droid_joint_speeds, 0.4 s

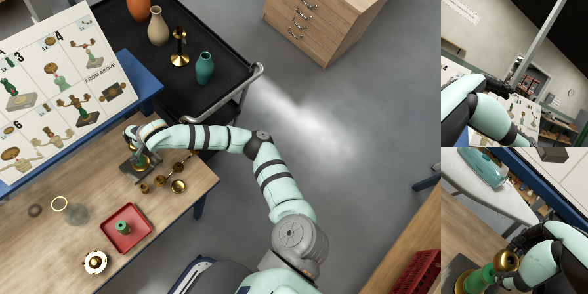R joints 50 51 -40 95 68 -88 83, 575 -237 1046, 2 12 -99, 98 -18 0, 31, tips 14 17 105, 20 60 105, 5 60 105. L joints 35 68 9 111 132 -48 65, 432 229 1434, -3 -100 -6, -96 4 -27, 81, tips 13 10 103, 18 -89 104, 3 -89 105. Torso joints 354. Base. Camera 188 -22 1952, 17 -39 -91, -80 -59 11

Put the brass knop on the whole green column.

[-0.08, -0.05, -0.03, -0.05, -0.13, 0.13, -0.05, 0.80, 0.000, 0.000, 0.000, 0.000, 0.000, 0.000, 0.000, 0.000, 0.000, 0.00, 0.00, 0.00, 0.00, 0.00, 0.00, 0.00, 0.00, 0.000, 0.000, 0.000, 0.000, 0.000, 0.000, 0.000, 0.000, 0.000, 0.000, 0.000, 0.000, 0.000]
